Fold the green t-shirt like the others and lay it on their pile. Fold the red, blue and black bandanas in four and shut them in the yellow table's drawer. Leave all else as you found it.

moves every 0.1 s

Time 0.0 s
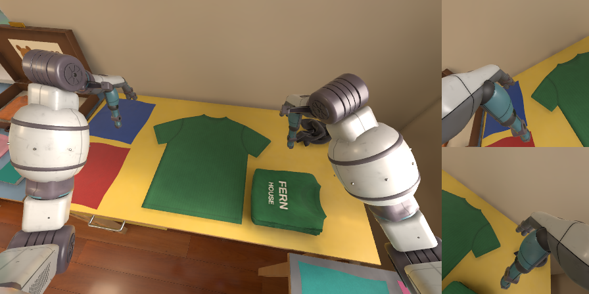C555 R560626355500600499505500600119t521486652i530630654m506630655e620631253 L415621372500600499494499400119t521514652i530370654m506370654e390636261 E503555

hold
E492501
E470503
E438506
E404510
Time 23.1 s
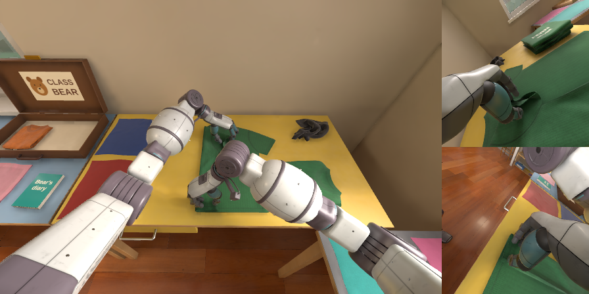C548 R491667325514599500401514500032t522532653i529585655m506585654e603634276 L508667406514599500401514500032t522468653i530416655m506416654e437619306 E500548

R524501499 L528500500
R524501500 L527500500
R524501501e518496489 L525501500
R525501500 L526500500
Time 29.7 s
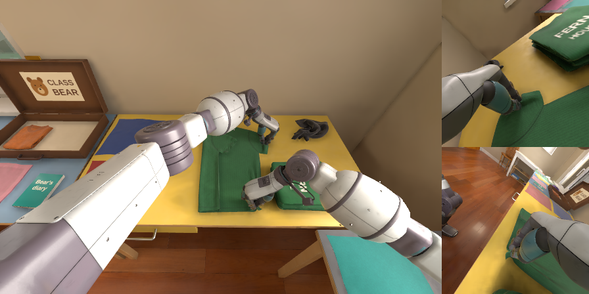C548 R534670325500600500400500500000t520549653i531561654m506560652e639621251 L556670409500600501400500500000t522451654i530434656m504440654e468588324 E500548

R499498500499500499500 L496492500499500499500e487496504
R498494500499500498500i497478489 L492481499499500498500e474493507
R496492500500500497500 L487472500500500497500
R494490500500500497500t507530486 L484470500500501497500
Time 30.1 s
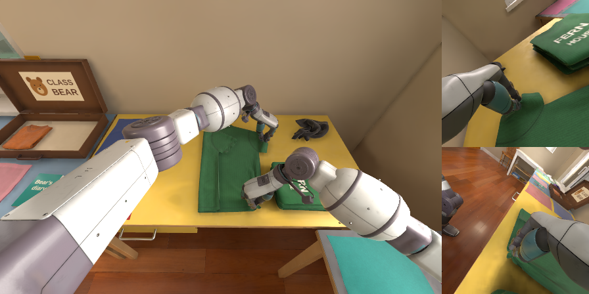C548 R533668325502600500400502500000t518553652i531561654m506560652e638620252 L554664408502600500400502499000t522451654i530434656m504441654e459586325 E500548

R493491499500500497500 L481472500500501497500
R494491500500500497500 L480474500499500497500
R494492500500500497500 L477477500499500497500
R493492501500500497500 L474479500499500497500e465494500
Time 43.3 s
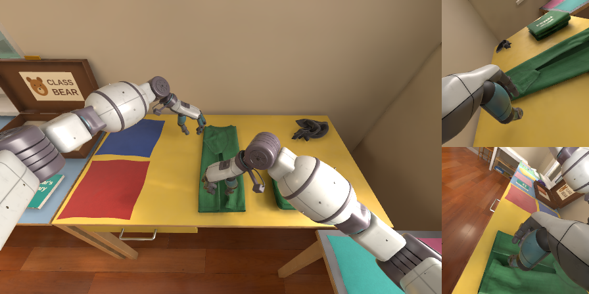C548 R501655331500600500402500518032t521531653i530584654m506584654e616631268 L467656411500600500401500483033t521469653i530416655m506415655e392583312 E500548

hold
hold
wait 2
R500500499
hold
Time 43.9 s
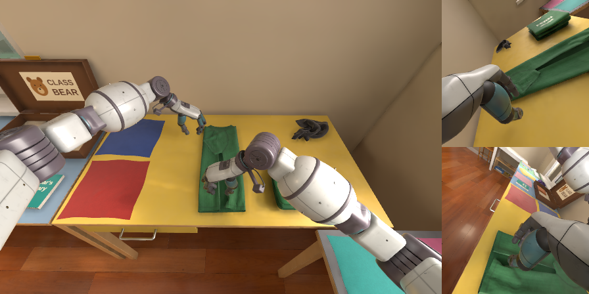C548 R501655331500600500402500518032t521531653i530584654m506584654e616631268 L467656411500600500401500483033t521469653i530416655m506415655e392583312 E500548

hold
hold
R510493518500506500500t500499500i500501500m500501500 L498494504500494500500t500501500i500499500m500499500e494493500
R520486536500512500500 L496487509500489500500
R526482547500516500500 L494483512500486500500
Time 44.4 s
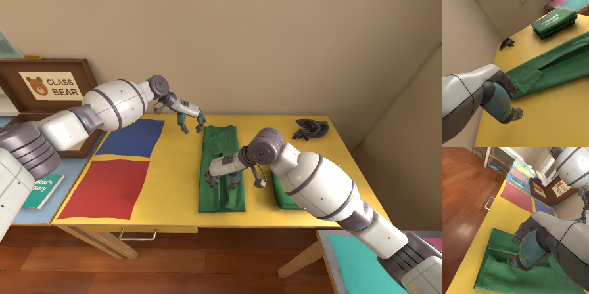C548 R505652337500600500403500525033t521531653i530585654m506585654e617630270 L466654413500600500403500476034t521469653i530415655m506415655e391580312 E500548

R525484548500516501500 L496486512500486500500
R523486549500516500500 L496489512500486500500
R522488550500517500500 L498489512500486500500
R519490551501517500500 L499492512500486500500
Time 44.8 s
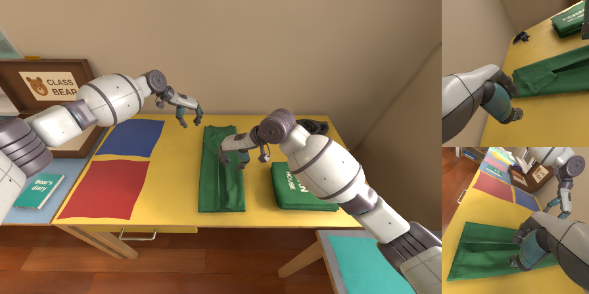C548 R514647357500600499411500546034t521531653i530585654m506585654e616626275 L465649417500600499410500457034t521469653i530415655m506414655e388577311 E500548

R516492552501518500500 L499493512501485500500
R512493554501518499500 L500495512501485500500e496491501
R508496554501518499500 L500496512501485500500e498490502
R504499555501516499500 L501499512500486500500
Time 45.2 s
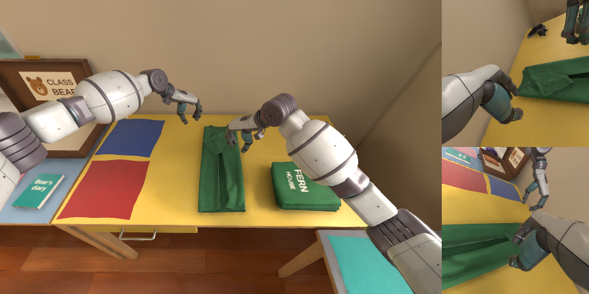C548 R519644378500600499425501567034t521531653i530585654m506585654e611624283 L465646422500600500420500439034t521470653i530415655m506414655e387574312 E500548

R502501556501514500500 L504501511500486500500
R500504556501512500500 L508503511500486500500
R499505555502510499500 L512504511501487500500
R499506555502510499500 L514506511501488500500
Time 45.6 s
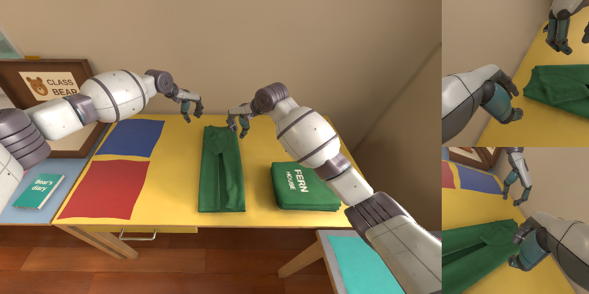C548 R520645400499600498438501578034t521531653i530585654m506585654e600621293 L468647427500600500434500425034t521470653i530415655m506414655e390573314 E500548

R499508555502510499500 L516508511500488500500
R498511554501511500500 L519510510500487500500
R497515552501512500500 L522513509501486500500e519500510
R496523545502513499500 L523520507501485500500e520504509
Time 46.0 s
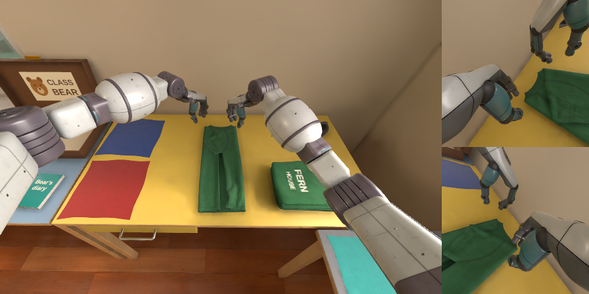C548 R519650422499600498451501587034t521531653i530585654m506585654e587616304 L475651431500600500448500414034t521470653i530415655m506414655e397574317 E500548

R495529535502512499500 L523525505500485500500e522508508
R494531520502509499500 L518526501500489501500
R494523510502505499500 L510520500501494501500
R495513502 L504509500
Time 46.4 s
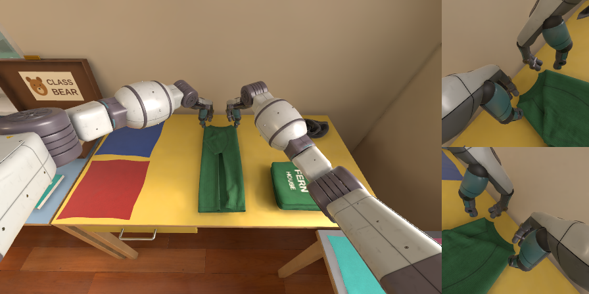C548 R517660432500600499462501593034t521531653i530585654m506585654e577615307 L482660432500600500462500407035t521470653i530415655m506414655e404577319 E500548

hold
hold
hold
L500501500
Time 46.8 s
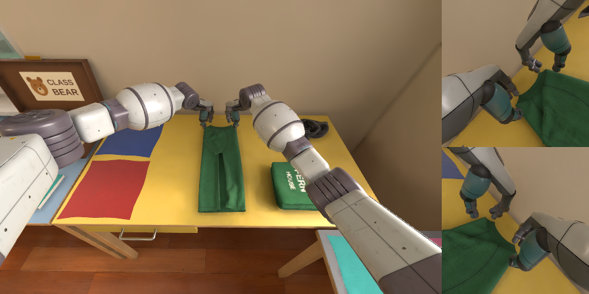C548 R517661432500600500462500593034t521531653i530585654m506585654e577616307 L482661433500600501463500407035t521470653i530415655m506414655e404578320 E500548

L500501500
hold
L500501499
hold
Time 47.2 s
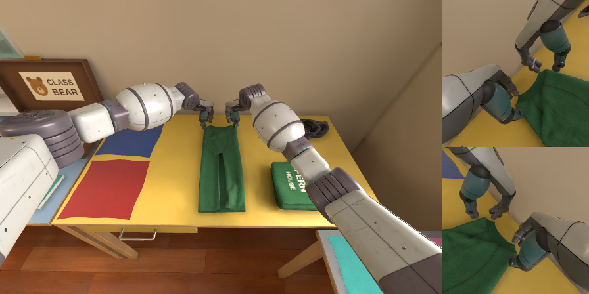C548 R517661432500600500462500593034t521531653i530585654m506585654e577616307 L482661432500600501463500407035t521470653i530415655m506414655e404578320 E500548

hold
hold
R500505500 L500505500
R500510500 L500510500
R500514500 L501514500
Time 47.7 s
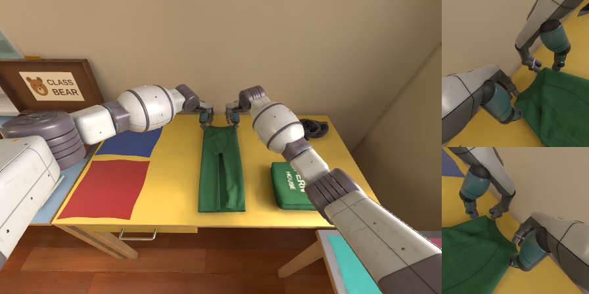C548 R517664432500600500462500593034t521531653i530585654m506585654e577616307 L482664432500600501462500407035t521470653i530415655m506414655e405579319 E500548

R500514501 L501514501
R500514500 L501514500
R500514500 L500513500
R500510500 L500510500
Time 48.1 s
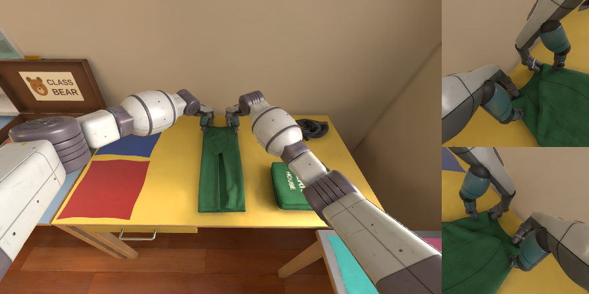C548 R517669432500600500462500593034t521530653i530585654m506585654e576618306 L482669432500600500463500407034t521469653i530415655m506414655e407582319 E500548

R499506500 L500507500
hold
Rt501501500
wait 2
R500503499t501502500i500499500m500498500 L500504499t500498500i500503500m500503500
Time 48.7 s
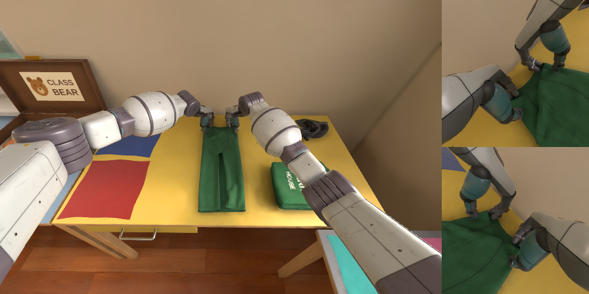C548 R517670432500600500462500593034t521530653i530585654m506585654e575618306 L483670433500600500463500407034t521469653i530415655m506414655e408583319 E500548

R500503498t501505500i500496500m500495500 L499503498t500495500i500506500m500506500
R501503498 L499503497t501495500i500506500
R501503498t501505500i500495500m500495500 L499503497t501495500i500506500m500506500
R500503498t501504500i500495500m500495500 L499503498t501495500i500506500m500506500
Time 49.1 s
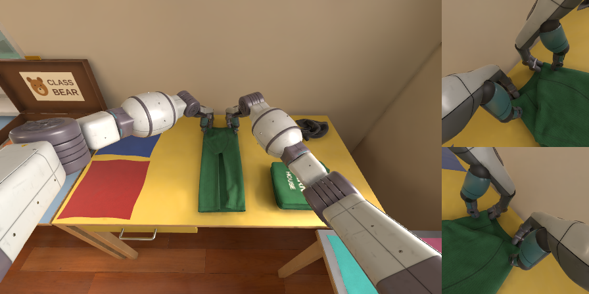C548 R517670432500600500462500593025t521534653i530581655m506580654e576618305 L482670432500600500462500407023t521465653i530421655m506421655e407583319 E500548

R500503497t501504500i500495500m500495500 L499503498t501496500i500507500m500506500
R501503497t501504500i500495500m500495500 L499503497t501495500i500507499m500506499
R501503497t501504500i500495500m500495500 L499503497t500495500i500507500m500506500
R501503498t501504500i500495500m500495500 L500503497t500495500i500506500m500506500
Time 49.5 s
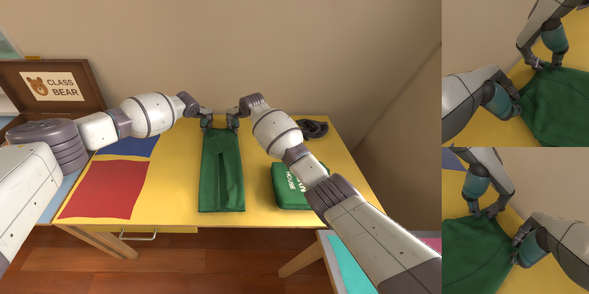C548 R517670430500600500462500593015t520539653i530575655m506574655e577619304 L482670430500600500463500407011t521460653i530429655m506428655e405583318 E500548

R500503498t501504500i500494500m500495500 L500503497t501495500i500506500m500506500e498497500
R501503497t501504500i500494500m500494500 Lt501494500i500507499m500507499e497497500
R501503497t501505500i500494500m500494500 L499503498t501494500i500507499m500507499
Rt501505500i500493499m500494499 Lt500494500m500506499
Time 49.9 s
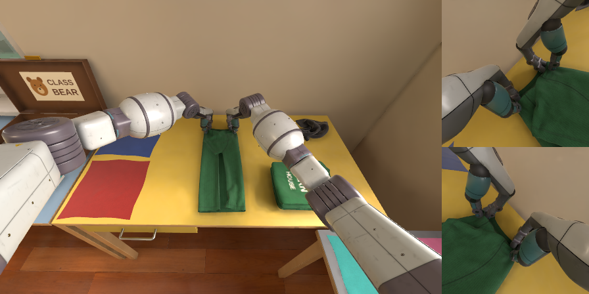C548 R517670429500600500462500593004t521544653i530569655m506568655e578620304 L482669429500600501462501407000t521455654i530435655m505435655e404581318 E500548

Rt501504500i500493499m500493499 Lt501492498i499506498m501503499
Rt500505500i500493499 Lt502478492i499516494m501508496
Rt501508498i500494498m500496498 Lt504466486i498524490m501513494
Rt502522493i499485494m501492496 Lt505463484i498527488m501514493
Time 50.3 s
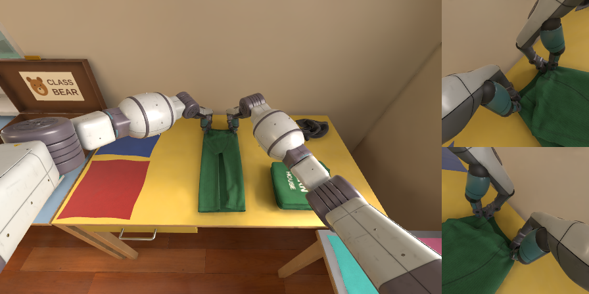C548 R517669429500600500462500593000t521544654i530565656m506565656e578620303 L482669429500600501462501407000t521454654i531437655m505438655e404581318 E500548

Rt504534486i498477490m501487493 Li497525488
Rt504537484i498475489m501486493
Rt504536484
L499503500
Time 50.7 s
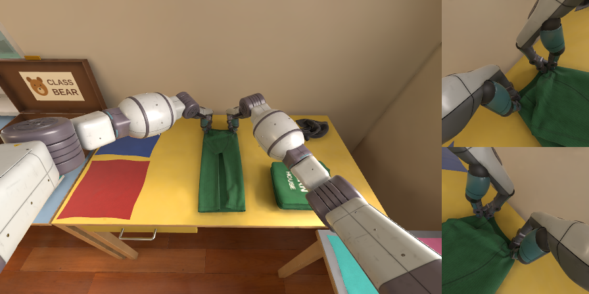C548 R517669429500600500462500593000t521546654i532563655m505563655e578620303 L482669429500600501462501407000t521453654i531436655m505440654e404582318 E500548

R501500498 L499499498
R501493495 L499493495
R501486492501500500500 L499486492
R501482489t504536484 L499482489501500499500
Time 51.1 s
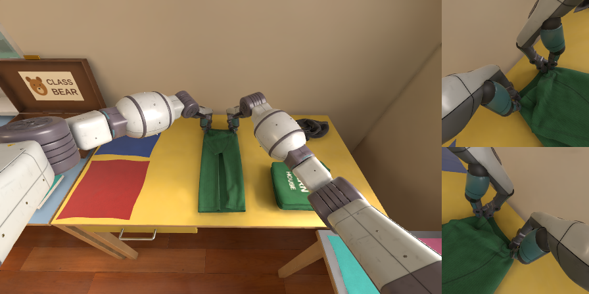C548 R517667427500600500462500593000t521546654i532564655m505563655e580621302 L482667427500600501463501407000t521453654i531436656m505440654e401580317 E500548

R501481486501500501500 L500481486
R501483484 L499483484501500500500
R501484483501500501500 L500483483501500500500
R501485481 L500484481
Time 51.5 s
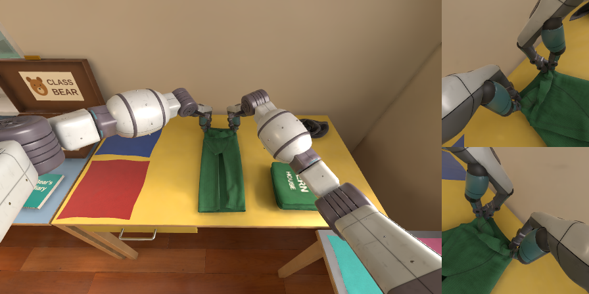C548 R517660421499600502462498593000t521546654i532564655m505562655e585623298 L482660421501600503463503407000t521453654i531436656m505440654e394578314 E500548

R501484479 L501484479500500499500e482491492
R500485477500500500500 L500485477e482491492
R501486475 L500486475501500500500e481493490
R501488474500500500500 L500488473
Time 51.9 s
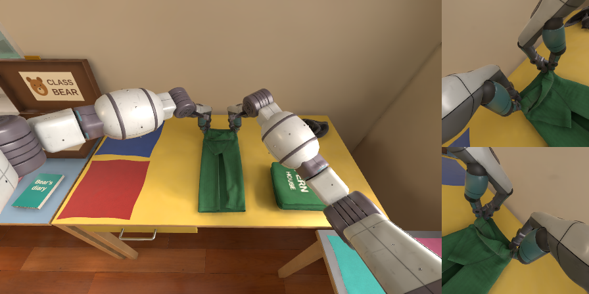C548 R518653412499600503462496593000t521546654i532564655m505562655e590626294 L482654412501600504463504407000t521453654i531436656m505440654e386575311 E500548

R501488473501500500500e516505486 L500488472
R501489471e517505486 L500489471500500499500
R502491469500500500500 L500490470
R500491469500500501500 L501491469
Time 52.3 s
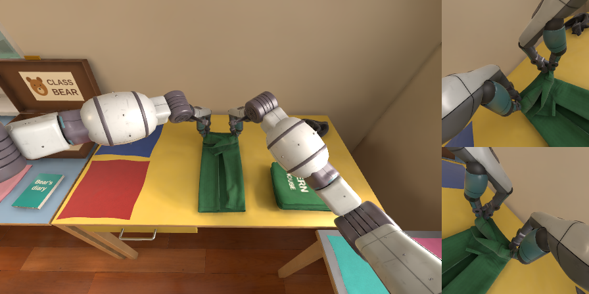C548 R518649400499600505462495593000t521546654i532564655m505562655e597628287 L482649400502600505463506407000t521453654i531436656m505440654e379574306 E500548

R501492469 L501493468500500500500
R501494467 L500494467501500500500e484498488
R501495466500500500500 L500495466e485498488
R500496466 L500496466e486499488
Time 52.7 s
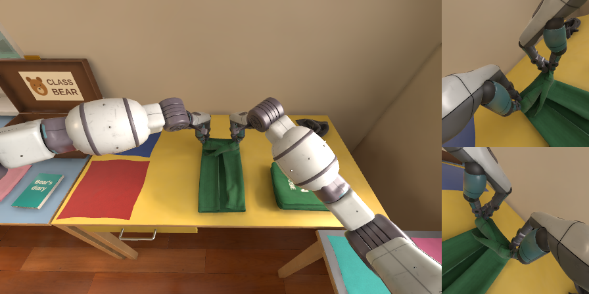C548 R518646387498600506463494593000t521546654i532564655m505562655e602631280 L483646387502600507463507407000t521453654i531436656m505440654e373574301 E500548

R501497466501500500500 L501498466500500500500e487502487
R501499466 L501499466e487502487
R501501466i497476488 L501501466500500500500e488503487
R501502467500500501500 L500501466501500500500e488504487
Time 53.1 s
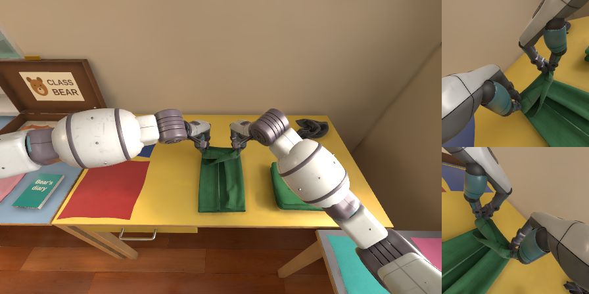C548 R519645373497600507463492592000t521546654i531564655m505562654e607635271 L483645374503600508463508407000t521453654i531436656m505440654e368576296 E500548

R501503468 L500504467e488505487
R501504468500500500500 L500505467e490506488
R501505469501500500500 L500505469500500499500e491505488
R501507469 L501507469
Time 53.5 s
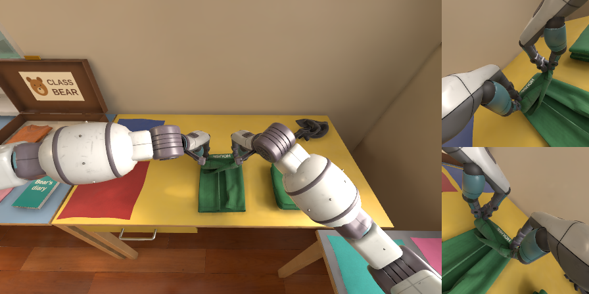C548 R519646360497600509463490592000t520547653i530565655m505562655e612637262 L483647360504600509463509408000t521453654i531436656m505440654e364578290 E500548

R500508470 L501508470501500500500
R501509471500500500500 L501509472
R501511473500500500500 L500511473
R501512475501500500500 L500511475500500499500e495507490
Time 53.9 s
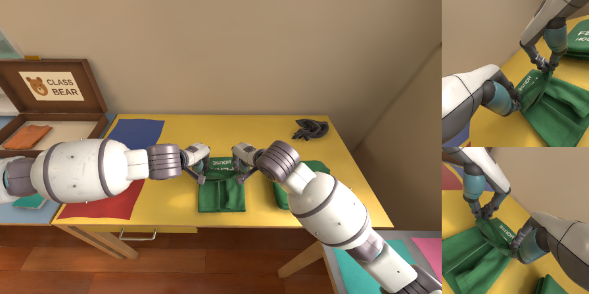C548 R519650349496599510463490592000t520547653i530565655m505562655e615639252 L484650349504599510463511408000t521453654i531436656m505440654e361582286 E500548

R500512477 L500512476501500499500e495507490
R501514477501500500500 L500513478
R501514479 L500515479
R501515481 L500515482501500500500
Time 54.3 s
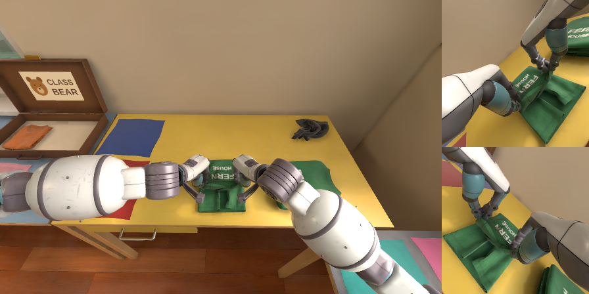C548 R520655339496599511463488592000t520547653i530565655m505562655e618641243 L484655340505599511463512408000t521453654i531436656m505440654e360585281 E500548

R500515484500500501500 L500516484
R500517486501500501500 L500516486
R500517488 L500517488501500500500
R501517490501500500500e505499485 L500517490e500508494
